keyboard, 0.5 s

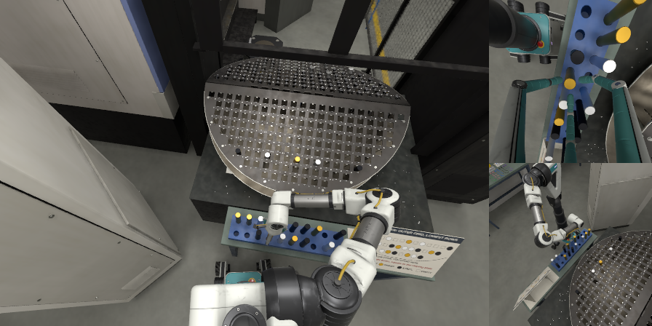R 126 1191 253, 0 100 0, 42 0 91, 39, tips 0 -25 199, 23 13 199, -23 13 199. Base. Camera 1365, 0 88 48, 100 0 0

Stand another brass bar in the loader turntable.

> f15 x13 index -5 -3 0 middle 4 -3 0
